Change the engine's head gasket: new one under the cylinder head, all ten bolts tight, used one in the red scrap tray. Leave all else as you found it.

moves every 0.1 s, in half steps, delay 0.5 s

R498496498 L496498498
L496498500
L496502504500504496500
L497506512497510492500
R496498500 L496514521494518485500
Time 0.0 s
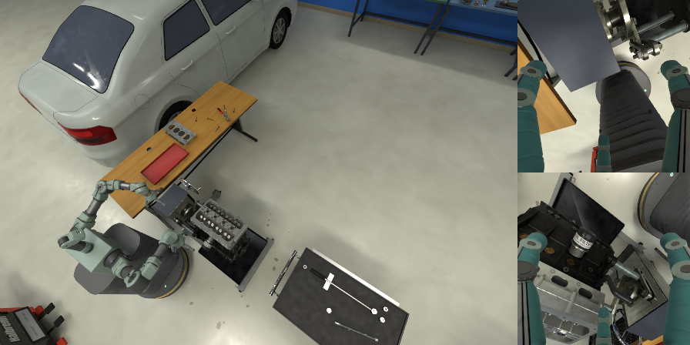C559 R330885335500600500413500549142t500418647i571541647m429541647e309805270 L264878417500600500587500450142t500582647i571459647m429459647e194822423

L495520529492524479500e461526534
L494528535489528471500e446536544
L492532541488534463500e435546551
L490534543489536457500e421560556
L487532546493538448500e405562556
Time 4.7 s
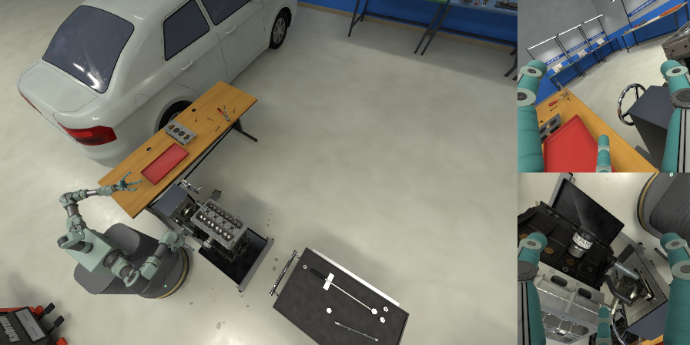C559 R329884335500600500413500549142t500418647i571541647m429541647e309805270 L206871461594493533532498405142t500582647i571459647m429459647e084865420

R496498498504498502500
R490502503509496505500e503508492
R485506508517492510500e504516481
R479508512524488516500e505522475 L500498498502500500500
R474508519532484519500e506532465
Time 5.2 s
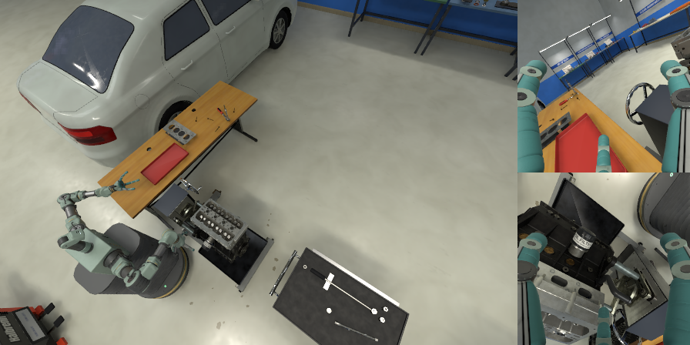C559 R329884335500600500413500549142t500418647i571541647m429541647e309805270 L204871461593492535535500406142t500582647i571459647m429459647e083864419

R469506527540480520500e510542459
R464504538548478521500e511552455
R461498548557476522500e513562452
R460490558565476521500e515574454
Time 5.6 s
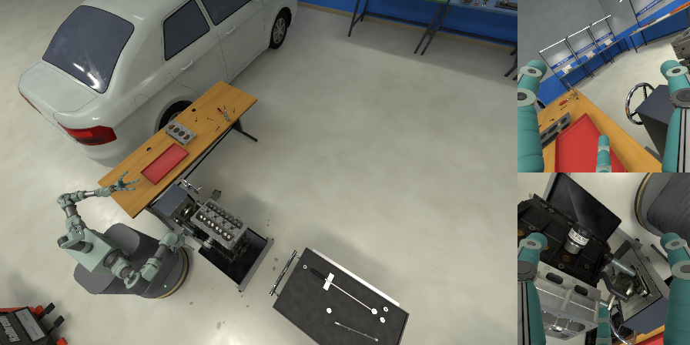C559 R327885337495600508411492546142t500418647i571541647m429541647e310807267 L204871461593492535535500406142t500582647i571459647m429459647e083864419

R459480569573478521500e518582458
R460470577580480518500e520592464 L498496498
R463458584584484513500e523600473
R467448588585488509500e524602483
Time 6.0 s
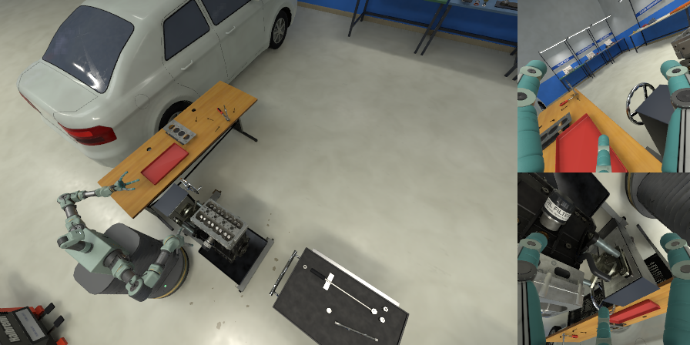C559 R322886342482594528409473532142t500418647i571541647m429541647e311812261 L205871461593491535535500406142t500582647i571459647m429459647e083864419

R471440591583494507500e528606497
R478436593581500506500e532606517
R482434592575504504500
R485436592567510503500
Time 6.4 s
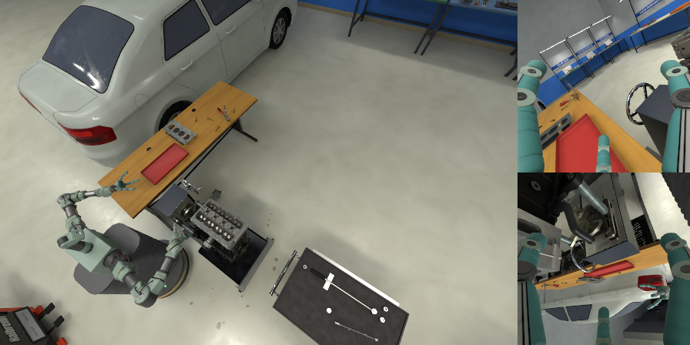C559 R315883355466571562411455503142t500418647i571541647m429541647e313826254 L205870461593491535535500406142t500582647i571459647m429459647e083864419

R485444592558514500500
R482454592548516497500
R475462591536516494500e535564583
R469472590523514492500e533546587
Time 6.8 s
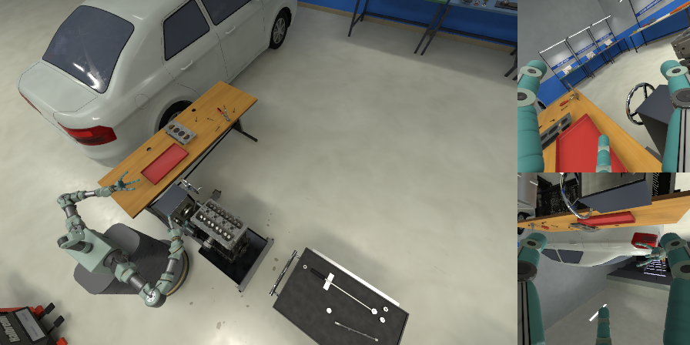C559 R310872372461532586413456477142t500418647i571541647m429541647e318843252 L204870461593491535535500406142t500582647i571459647m429459647e083865419

R461480587515512488500
R454492583507510485500e526516594
R448500576500506482500e522504592
R443506566494504477500e517494589
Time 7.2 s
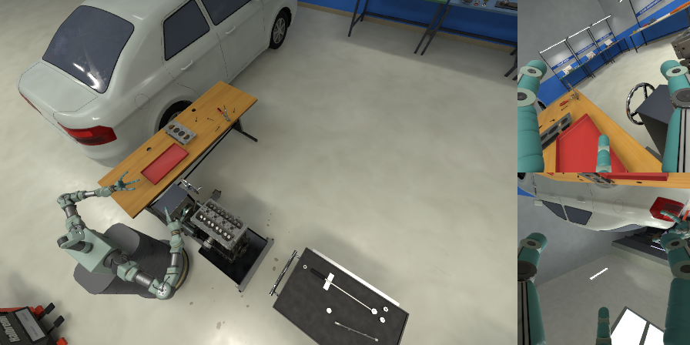C559 R308862389468501595411466470142t500418647i571541647m429541647e323858261 L204871461593491535535500406142t500582647i571459647m429459647e083864419

R440514557489502475500e513492583
R442516546487500473500e510486573
R446518538485498473500e507478568
R453518529485496475500e506476556
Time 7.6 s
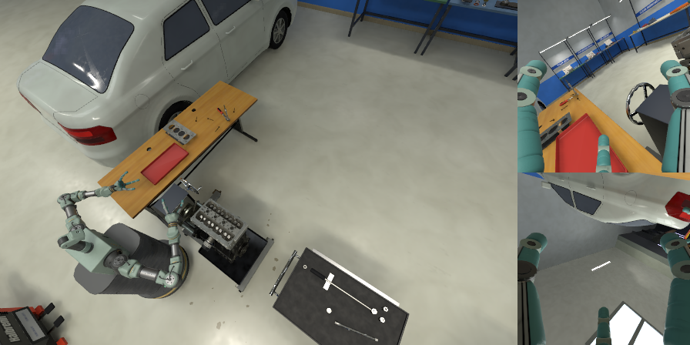C559 R302859404474495597407474474142t500418647i571541647m429541647e329865276 L204871461593491535535500406142t500582647i571459647m429459647e083865419

R460516522488496479500
R469512513490496483500
R477508508493498487500
R486504503495498490500
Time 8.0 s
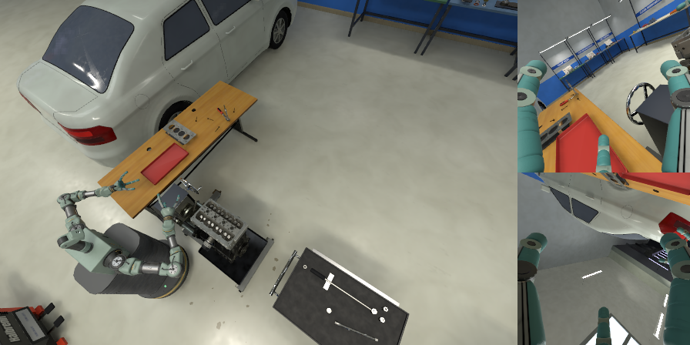C559 R292862415475505597404487476142t500418647i571541647m429541647e331863290 L204870461593491535535500406142t500582647i571459647m429459647e083864419

hold
hold
hold
hold
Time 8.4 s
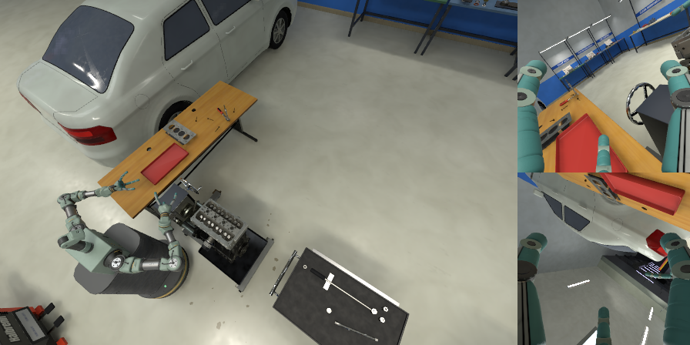C559 R285865419474516595403498474142t500418647i571541647m429541647e332859300 L204871461593491535535500406142t500582647i571459647m429459647e083865419

hold
R500496496
R499494494
hold
R498496496
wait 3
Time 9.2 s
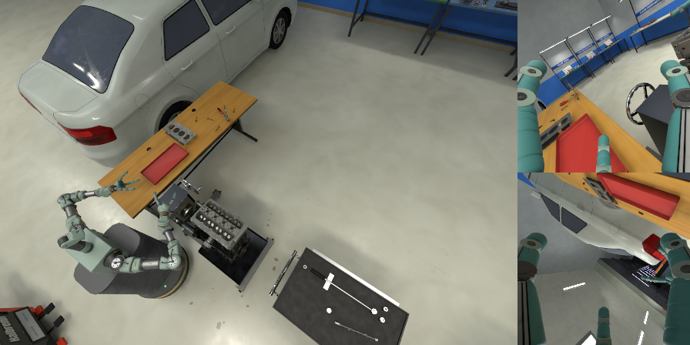C559 R284866419474517595404500473142t500418647i571541647m429541647e332858301 L204871461593491535535500406142t500582647i571459647m429459647e083865419

B498497497
B493490487
B486480474
B478469461
B471460450
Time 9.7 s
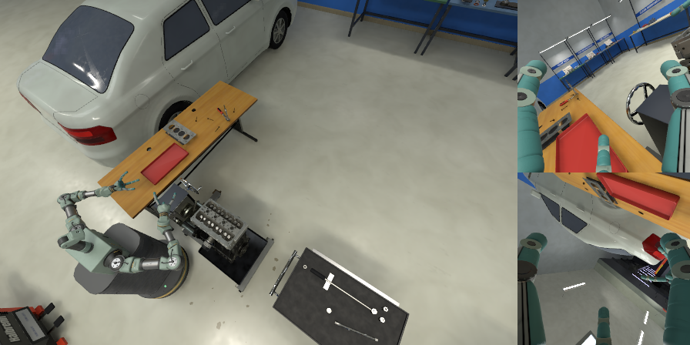C559 R284866419474517595404500473142t500418647i571541647m429541647e332858301 L204871461593491535535500406142t500582647i571459647m429459647e083865419

B465453440
B461448433
B458444428
B457443426
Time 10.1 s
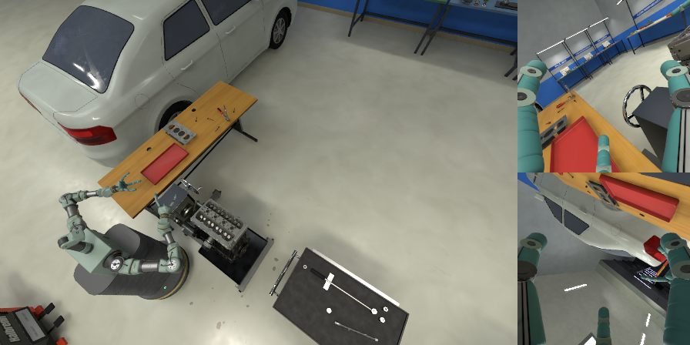C559 R288866413477518596403500477142t500418647i571541647m429541647e333858292 L210871458595491532532500405142t500582647i571459647m429459647e088865418

B457444426
B460447430
B463451436
B469457445
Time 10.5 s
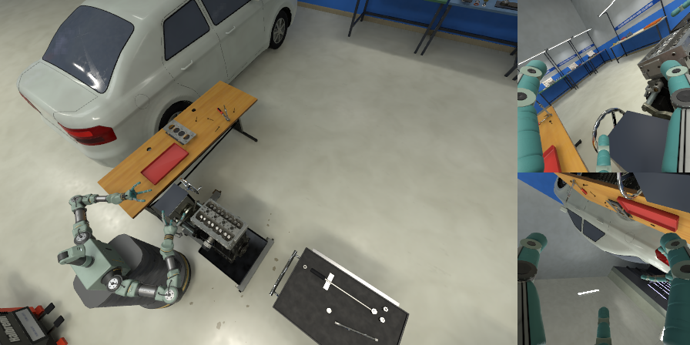C559 R314866369495517598400500494142t500418647i571541647m429541647e335858236 L245870427599491514514500401142t500582647i571459647m429459647e121864410

B475465455
B482474467
B489485481
B497493492
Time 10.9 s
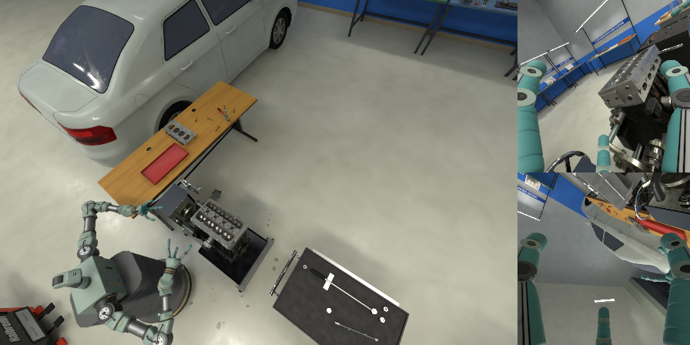C559 R330865323512517598401500512142t500418647i571541647m429541647e329858195 L273870392600491496496500400142t500582647i571459647m429459647e144865400

B505495494
B511489488
B517482480
B523474472
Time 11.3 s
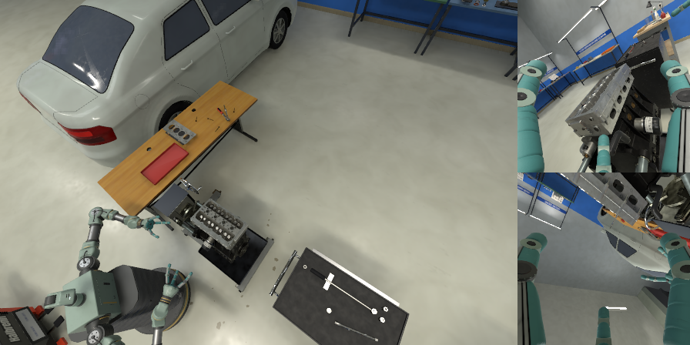C559 R337865287525517595403500525142t500418647i571541647m429541647e319858162 L289870363598492483483501401142t500582647i571459647m429459647e163865388

B528467464
B532460458
B536455453
B540451448
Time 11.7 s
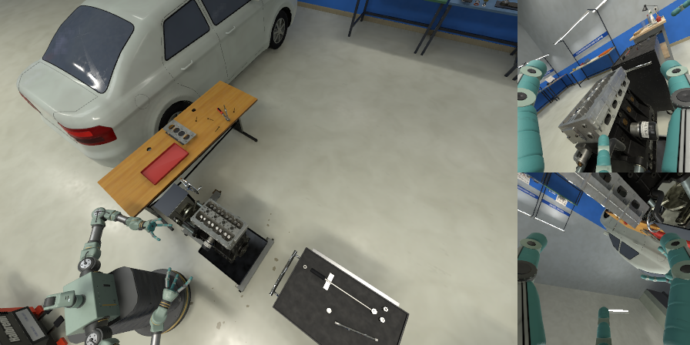C559 R339865283527518595404500528142t500418647i571541647m429541647e319858156 L293871361598491481481500402142t500582647i571459647m429459647e169865387

B543447443
B546444440
B547441438
B548440436
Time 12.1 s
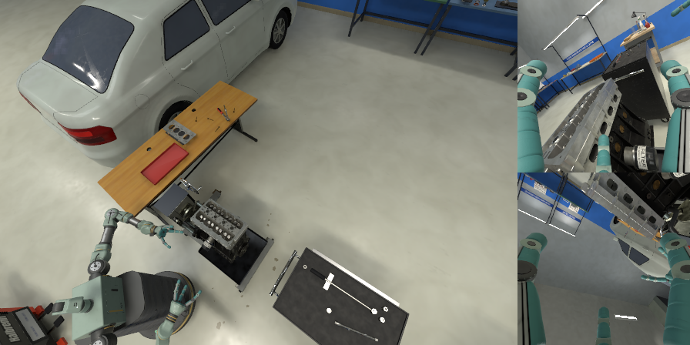C559 R361866260537518591408500538142t500418647i571541647m429541647e327858134 L324871342595491470470500405142t500582647i571459647m429459647e207865382

B548440436
B548441436
B546442438
B544444441
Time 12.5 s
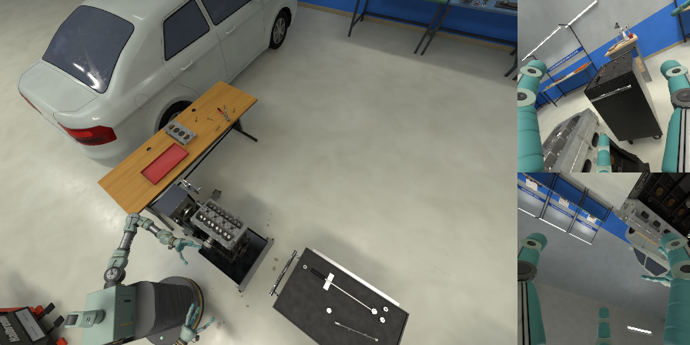C559 R386866225551518584415500552142t500418647i571541647m429541647e333858104 L362871312589491456456500410142t500582647i571459647m429459647e255865368

B542448445
B539452449
B535457454
B531463461
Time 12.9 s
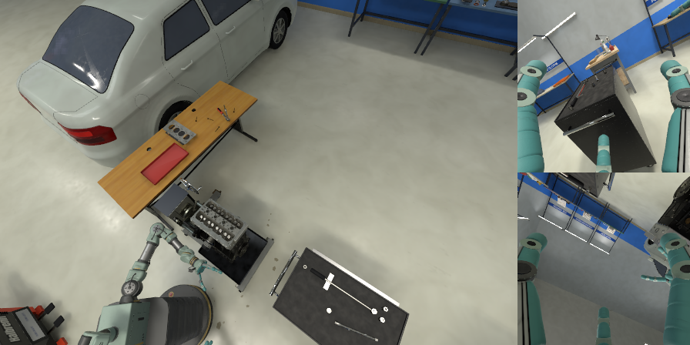C559 R408866181565518574425500566142t500418647i571541647m429541647e334858072 L399871270580491441440500420142t500582647i571459647m429459647e303865345

B526470467
B520477474
B514483481
B508490490
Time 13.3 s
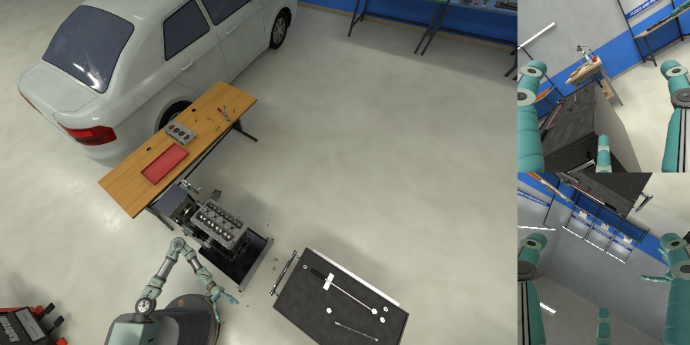C559 R419866140575517563436500577142t500418647i571541647m429541647e330858045 L425871230570492429429500429142t500582647i571459647m429459647e339865320

hold
hold
hold
hold
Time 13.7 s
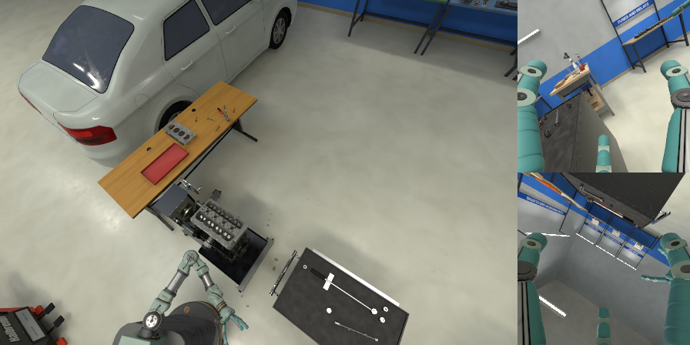C559 R423866118580517557442500582142t500418647i571541647m429541647e328858033 L436871207564492424424500435142t500582647i571459647m429459647e354865307

hold
hold
hold
hold
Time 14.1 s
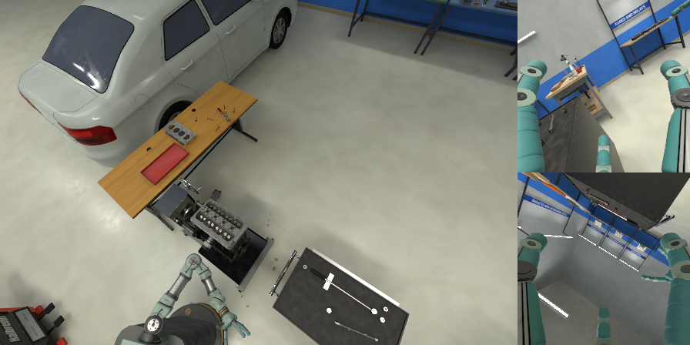C559 R423865113581517556444500583142t500418647i571541647m429541647e327858030 L438870202563491423423500437142t500582647i571459647m429459647e358865303

hold
B502499500
B505496500
B510493501
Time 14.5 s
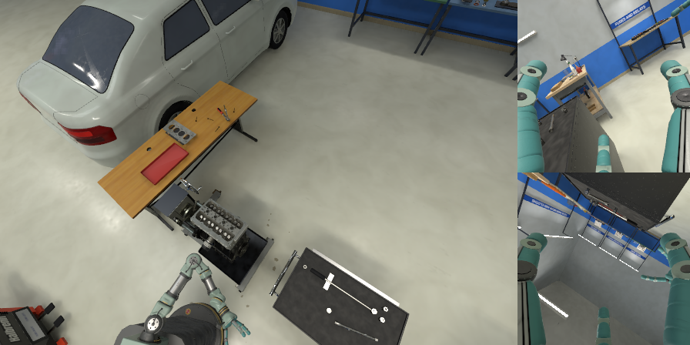C559 R424866113581518555444500583142t500418647i571541647m429541647e327858030 L438871202563491423423500437142t500582647i571459647m429459647e359865303

B515490501
B519487501
B523484501
B528481502
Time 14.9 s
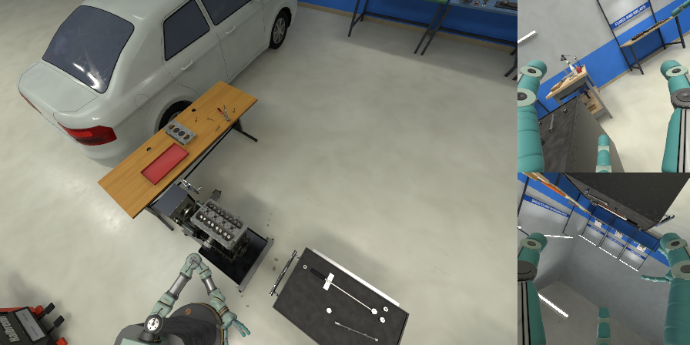C559 R424865113581517555444500583142t500418647i571541647m429541647e328858029 L438870202563491423423500437142t500582647i571459647m429459647e359865303

B533479503
B536476503
B540473503
B543470503
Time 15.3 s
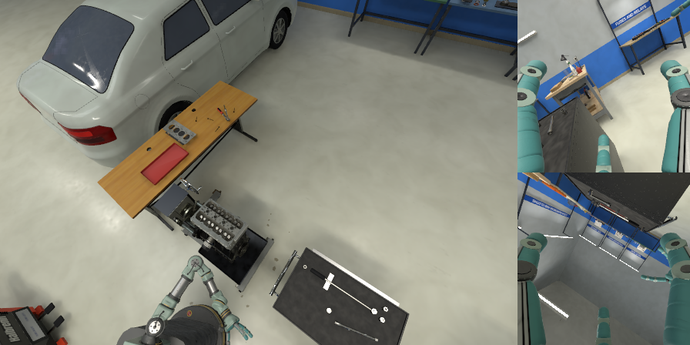C559 R428865109581518556444500583142t500418647i571541647m429541647e332858025 L442871198563491423423500437142t500582647i571459647m429459647e363865299

B547468503
B550466503
B554464504
B556462504
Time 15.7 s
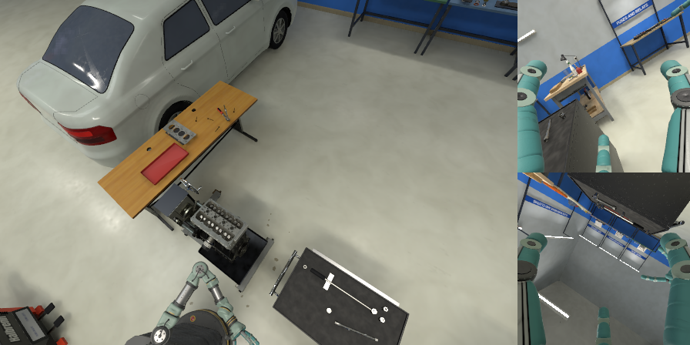C559 R439865100581518556443500582142t500418647i571541647m429541647e344858015 L453871189564491423423500436142t500582647i571459647m429459647e373865289

B559461504
B561459504
B563458504
B564457505
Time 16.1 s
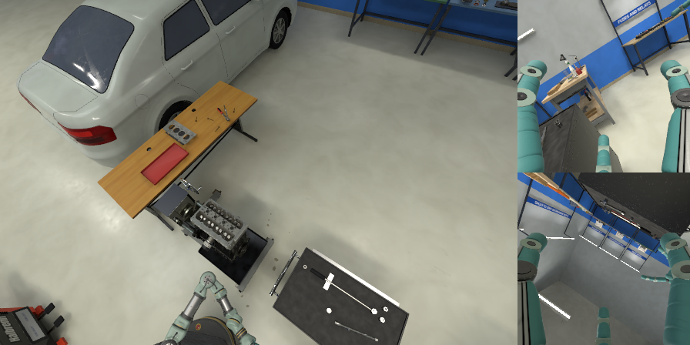C559 R458865083580517557442500582142t500418647i571541647m429541647e365858000 L470870172564491424424500435142t500582647i571459647m429459647e392865270

R498498498 B566456505
B567455505
B568454504
B568454504
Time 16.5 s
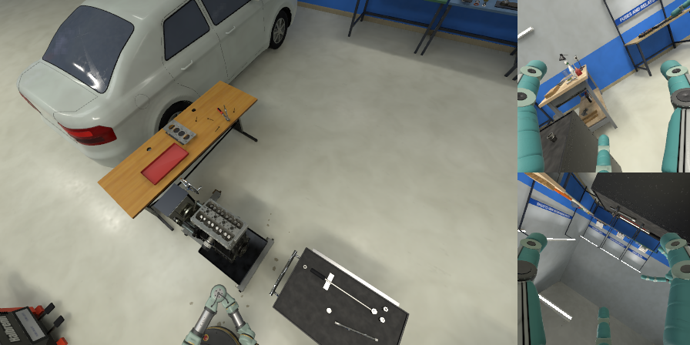C559 R479865065580518558441500581142t500418647i571541647m429541647e388858000 L490871155565491425424500434142t500582647i571459647m429459647e411865250

B568454505
B568454505
B568455505
B567455504
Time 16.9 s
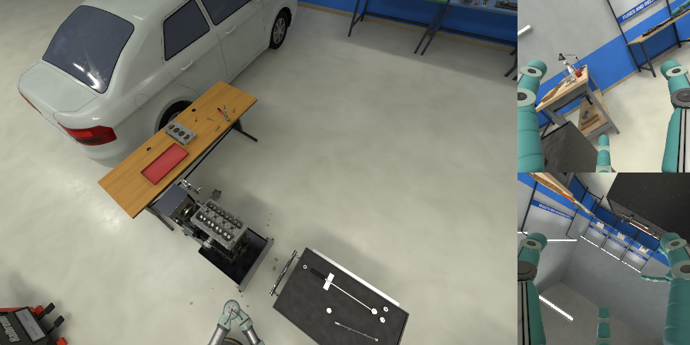C559 R500865048579517559440500580142t500418647i571541647m429541647e407858000 L510871138566491426425500434142t500582647i571459647m429459647e427865235

B565456505
B564457505
B563458505
B561459504
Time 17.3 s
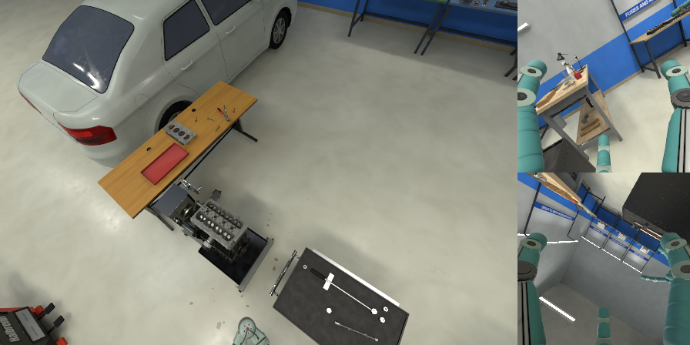C559 R528866025578517560439500579142t500418647i571541647m429541647e439858000 L537870115567491426426500432142t500582647i571459647m429459647e455865209

B558461504
B555463503
B553464503
B550466503
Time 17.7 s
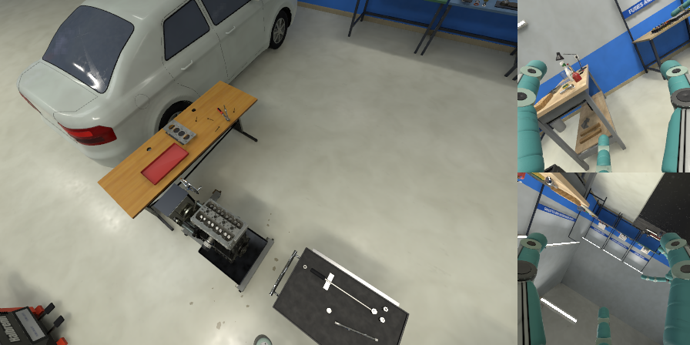C559 R549866008577517561438500579142t500418647i571541647m429541647e458858000 L557871098568492427427500432142t500582647i571459647m429459647e471865194

B547469504
B543471503
B539473503
B535476502
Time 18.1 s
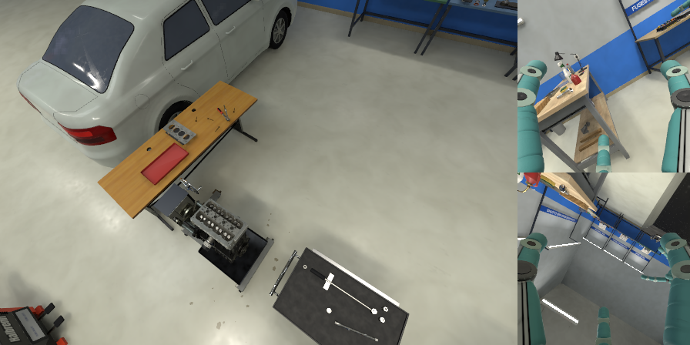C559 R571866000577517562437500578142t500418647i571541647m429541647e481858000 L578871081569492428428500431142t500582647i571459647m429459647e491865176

B531479502
B527482502
B523485502
B518488502
